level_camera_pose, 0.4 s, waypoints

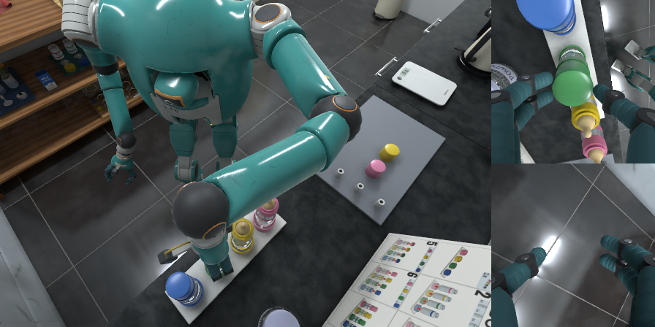R -548 1068 539, -38 86 -35, -93 -34 15, 61, tips 0 -40 146, 12 39 147, -12 38 147. L -52 547 116, -2 100 -1, -44 0 90, 45, tips 0 32 145, 12 -31 147, -12 -30 147. Base. Camera 1536, 3 86 51, 100 -3 0
R363767385462586465407466515061t500500500i500500500m500500500 L487637279498600499456500590045t500500500i500500500m500500500 B500500500

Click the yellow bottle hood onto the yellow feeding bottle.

R363767385463586465407466515062 L499630286498600500449500586053t500503500i500495499m500495499
